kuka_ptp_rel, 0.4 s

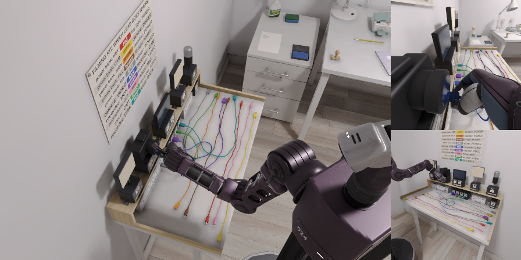R joints 3 12 57 95 -30 -75 111, 228 -610 943, 41 -51 -76, -87 -47 -16, 4, tips 7 30 103, 12 55 105, 6 38 53, -9 36 47, -19 35 42. Torso joints 824. Base. Camera 510 113 2048, -32 -53 -78, -85 52 0

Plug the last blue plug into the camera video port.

PTP_REL {A1 -0.20, A2 -0.22, A3 0.08, A4 0.43, A5 0.08, A6 -0.08, A7 -0.09}
GRIP(0.0)
